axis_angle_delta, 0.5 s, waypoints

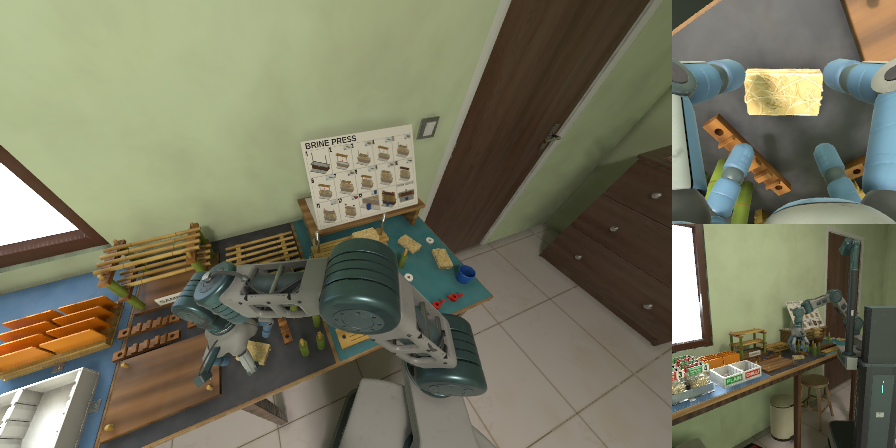R 85 487 76, 0 0 -100, 48 88 0, 87, tips 0 -53 158, 53 0 158, 0 53 158, -53 0 157. Base. Head 25 45. Camera 14 198 706, 64 30 -71, 42 -91 0

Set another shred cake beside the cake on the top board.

position: 0.1 -0.1 -1.4; rotation: 0.83 0.42 0.36 0.4; gripper: 8.8; thumb: 0.0 0.0 0.0; index: 0.0 0.0 -0.1; middle: 0.0 0.0 0.0; ring: 0.0 0.0 0.0
base: 0.0 0.0 0.0
